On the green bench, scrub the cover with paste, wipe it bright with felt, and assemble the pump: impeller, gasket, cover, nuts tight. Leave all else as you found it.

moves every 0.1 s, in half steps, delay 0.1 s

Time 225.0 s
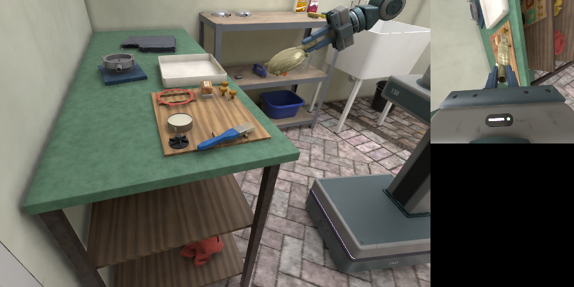C537 R572547437413549497549587502018e674446440

R448494473497488534500
R444508467496488532500
R440522462497486530500
R437538457497486527500
R434546456498486524500
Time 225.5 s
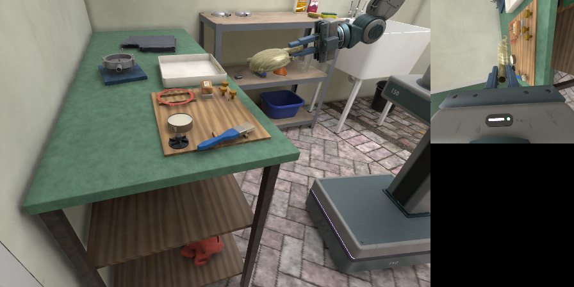C537 R558549429404524486523597503018e655454440

R436552455496486522500
R442552458497486520500
R454554464497488517500e425578488
R463552470498490514500
R474548477497494512500
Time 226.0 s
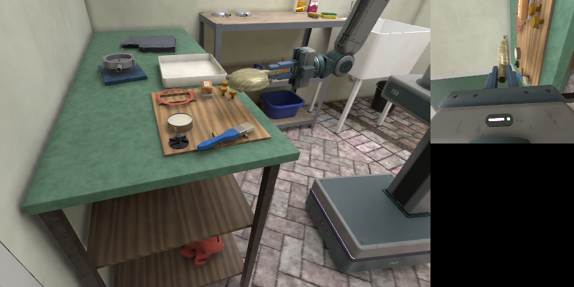C537 R543563419404506474506600502018e630474438

R481540484497496510500
R490528490499498506500
R494516492501498504500
hold
hold
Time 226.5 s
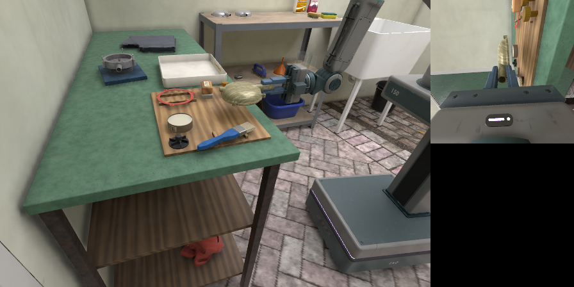C537 R539571415404500472500600501018e621486437

R501498502498500501500
hold
R500500500
R500502500
R500506500
R501512502500500503500
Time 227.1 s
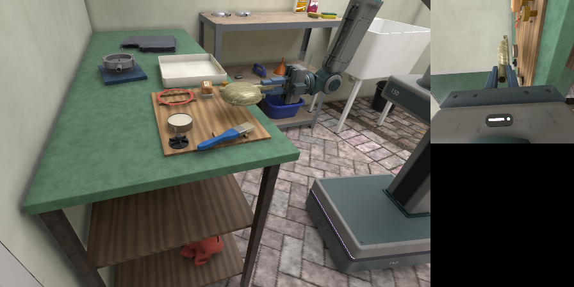C537 R539571415404500472500600500018e621487437

R503518500
R503524500500500503500
R503526500
R503528500498500504500
R503528500
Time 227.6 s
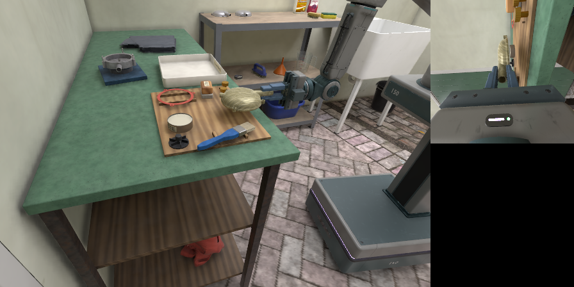C537 R540576415404499472499600500018e618492437

R503526500
R501522502
R501514502
R501510502498500501500
hold
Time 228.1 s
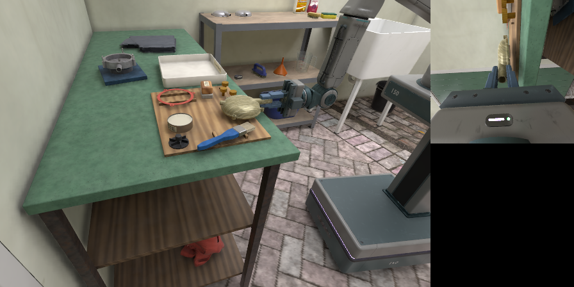C537 R540582416404498472498600499018e615498438

R500500500500500503500
hold
hold
hold
R500502500
R500504500
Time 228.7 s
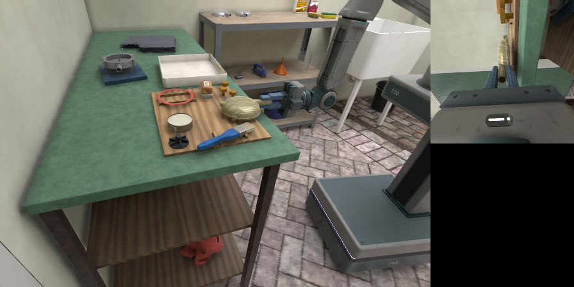C537 R540583416404497472497600499018e615499438

R500506500
R500506500
R500508500
R502508499
R503508500
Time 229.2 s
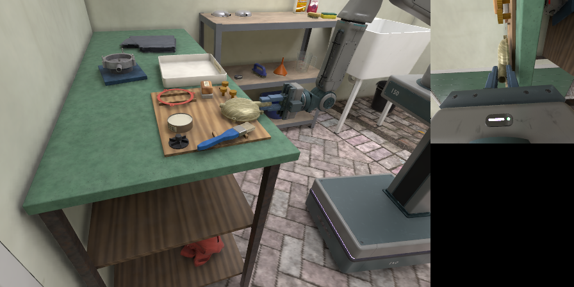C537 R540585416404497472497600499018e614501438

R501506502
R500506500
R500508500
R500500500500500500500
hold
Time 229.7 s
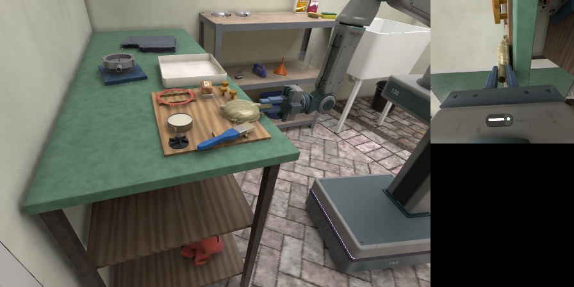C537 R540586416404495472496600498018e613503438

R500498500
hold
hold
hold
R500500500502500499510
R500500500502500499507
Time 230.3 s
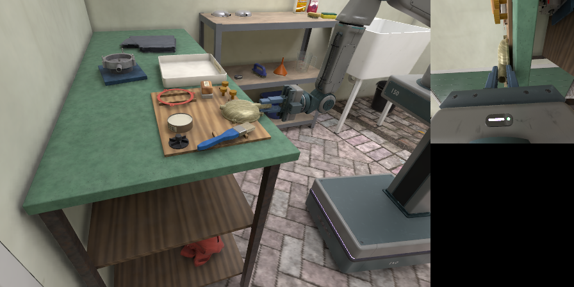C537 R540586416404496472497600498018e613502438

hold
hold
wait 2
R503500500
R507500503
R511500505
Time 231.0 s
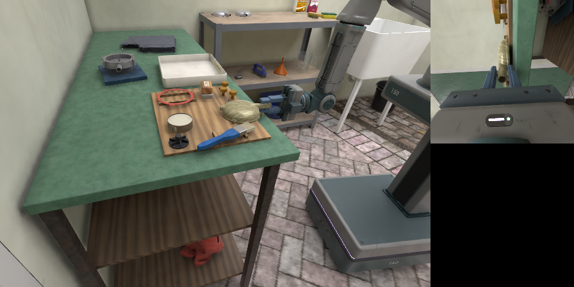C537 R540586416404497472497600499025e613502438

R516500505
R519500506
R523500508
R526500508
R525500507
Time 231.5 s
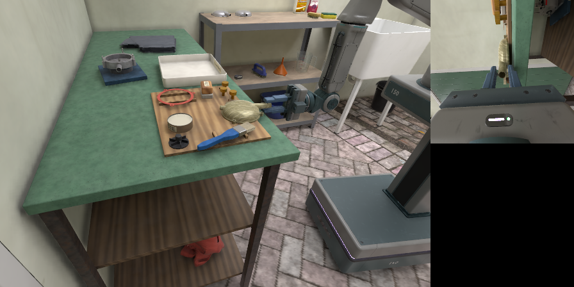C537 R545586417404497472497600499025e614501439

R522500506
R519500506
R515502504
R508500501
hold
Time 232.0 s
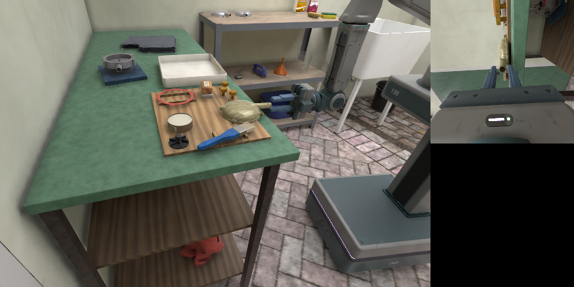C537 R550586419404497472497600499025e614501440

hold
hold
R504500502
R510500503
R510498503
R508498501
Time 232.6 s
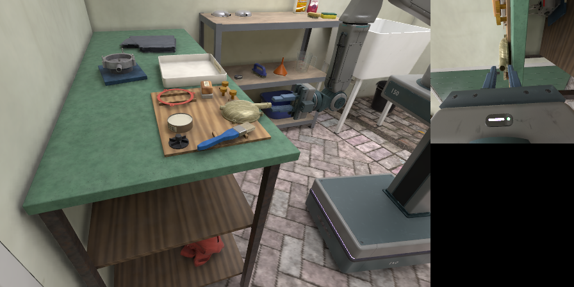C537 R551586419404497472497600499025e614501440

R504498502
hold
hold
R500500500502500499475
hold
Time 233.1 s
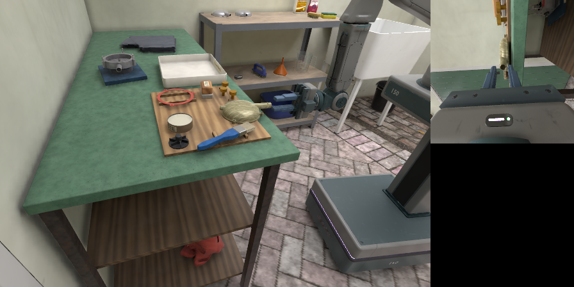C537 R552586419404497472497600499025e614500440

hold
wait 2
R497500500
R494500499
R488500497
R484500495
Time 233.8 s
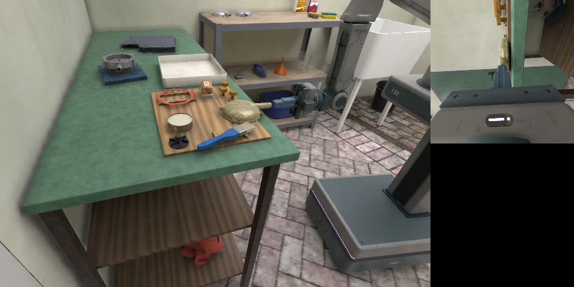C537 R552586419404498472498600500000e614500440

R478500494
R476500495
R475498493
R475500493
R473500493e499504491
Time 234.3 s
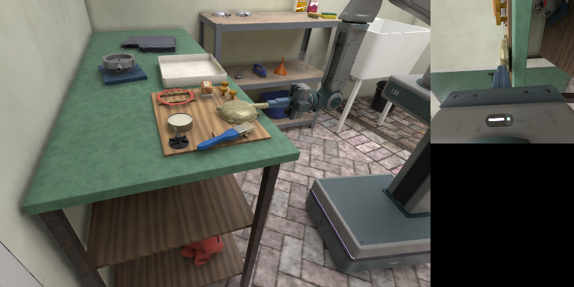C537 R546586418404498472498600500000e614500440

R473502493e497506490
R473500493
R474500494
R474500494
R475500493
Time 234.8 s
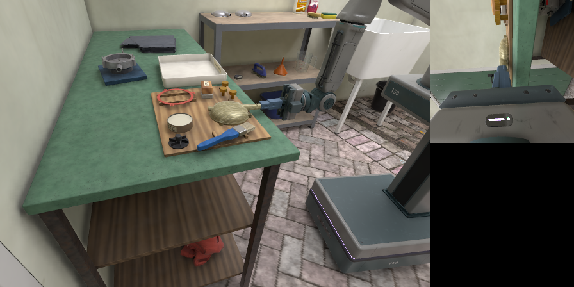C537 R540586416404498471498600500000e614502438

R474500492
R474500494
R475500493
R479500495
R486500495
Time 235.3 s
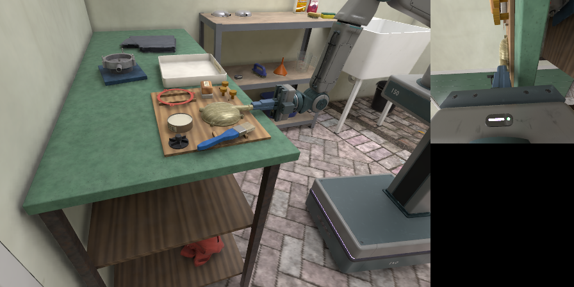C537 R533586414404498472498600500000e613503438

R492500499
R500500500
R511500505
R526492508
R538484512
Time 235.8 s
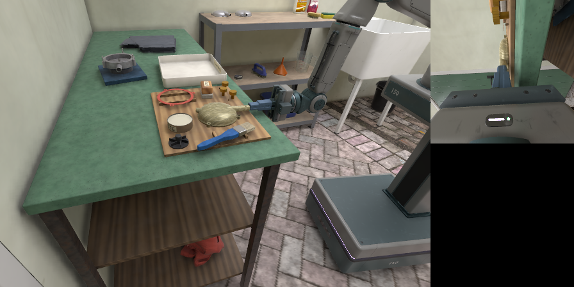C537 R532586414404498471498600500000e613503437

R551470515
R557460518e521454505
R556456516e524450502
R549458514498500501500
R535468511
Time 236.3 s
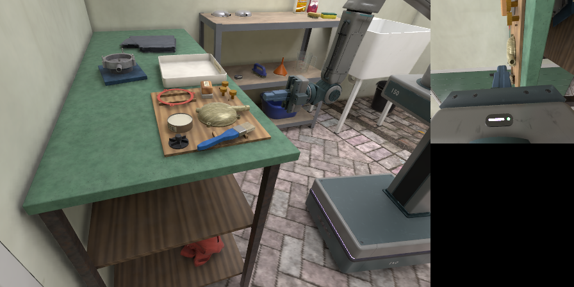C537 R545578418404498471498600500000e617493439

R523480508
R511490502
hold
hold
hold
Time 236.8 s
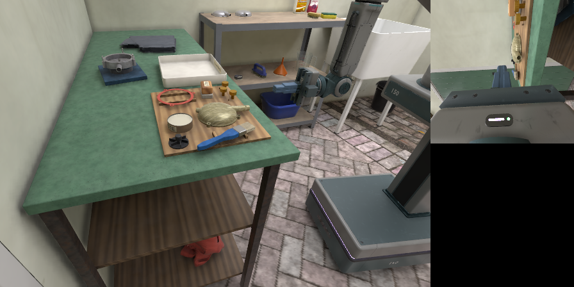C537 R550573419404497472497600499000e620488440

hold
R498502497503500498500
R496504491506500495500
R495506484513498493500
R497508475517496490500
R495510469522494486500
